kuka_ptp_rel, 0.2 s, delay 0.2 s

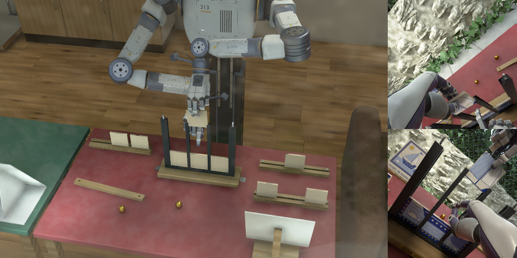R joints 52 25 -109 116 -23 -94 104, 449 -20 130, 50 3 -87, 87 5 50, 0, tips 33 78 95, 29 110 121, 5 41 64, -10 37 59, -22 37 54. L joints 97 18 -100 115 53 -88 99, 500 -8 313, 4 5 -100, -100 0 -4, 3, tips 15 -38 125, 24 -55 126, 6 -56 126, -10 -43 56, -22 -42 51. Torso joints 823. Base. Camera 1880 337 1419, -74 -19 -64, -22 97 -4

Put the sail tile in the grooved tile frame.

R: PTP_REL {A1 0.03, A2 0.11, A3 0.00, A4 0.09, A5 0.00, A6 0.04, A7 0.03}
L: PTP_REL {A1 -2.50, A2 0.00, A3 -2.08, A4 -0.35, A5 -3.50, A6 1.67, A7 1.60}
L: GRIP(0.0)
